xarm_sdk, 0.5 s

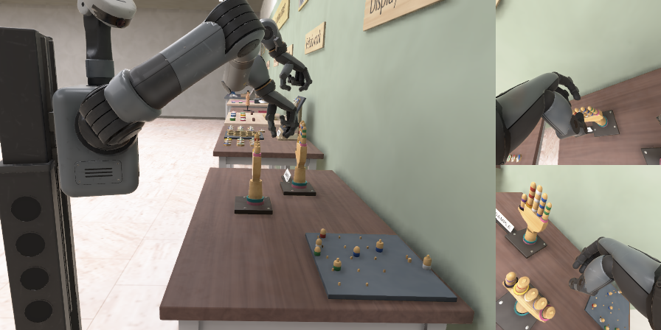R 560 64 999, 0 2 -100, 100 -6 0, 21, tips 17 28 124, 25 65 125, 6 65 125, -13 40 66. L 659 195 1123, 0 0 -100, -100 -3 0, 14, tips 17 -25 107, 26 -68 110, 6 -44 75, -13 -40 67. Base. Camera 130 -974 1156, 29 93 -23, 96 -29 3
right.set_servo_cartesian([559.7, 64.4, 998.6, -179.7, -0.9, 86.6])
right.set_gripper_position(184)
right.move_thumb(17.1, 27.9, 123.7)
right.move_index(25.1, 64.9, 124.8)
right.move_middle(5.6, 65.4, 125.1)
right.move_ring(-13.1, 40.1, 66.3)
left.set_servo_cartesian([658.7, 195.3, 1122.8, -180.0, 0.0, -88.2])
left.set_gripper_position(126)
left.move_thumb(17.1, -25.0, 107.3)
left.move_index(25.9, -67.8, 109.5)
left.move_middle(5.6, -43.7, 74.7)
left.move_ring(-13.1, -40.4, 66.6)
base.move(0.0, 0.0, 0.0)

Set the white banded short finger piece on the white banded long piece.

right.set_servo_cartesian([600.4, -40.8, 957.7, -179.6, -0.5, 69.9])
right.set_gripper_position(182)
right.move_thumb(17.2, 28.3, 123.6)
right.move_index(25.0, 65.2, 124.9)
right.move_ring(-13.4, 40.8, 65.6)
left.set_servo_cartesian([658.7, 195.4, 1123.3, -180.0, 0.0, -88.2])
left.set_gripper_position(125)
left.move_thumb(17.2, -25.0, 107.3)
left.move_index(25.6, -67.3, 109.5)
left.move_middle(5.6, -43.6, 74.6)
left.move_ring(-13.3, -40.7, 66.2)
